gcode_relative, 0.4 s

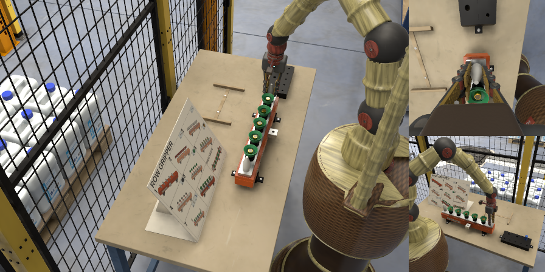R 513 -209 941, 1 0 -100, -94 -33 -1, 23. Base. Camera -142 1054 2136, 44 -54 -72, -79 -61 -2

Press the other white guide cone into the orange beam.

G91 G1 X-0.7 Y0.6 Z-8.4 A-0.1 B-0.1 C0.0 S13.6
